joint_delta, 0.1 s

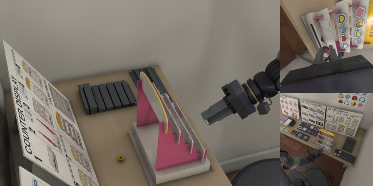R joints -5 39 129 5 -43 -95, 490 22 83, 82 1 -57, 57 8 82, 22. Torso joints 495. Base. Camera 827 705 788, -15 -75 -65, -98 18 3

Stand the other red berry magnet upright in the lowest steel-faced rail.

R451575518509319524496
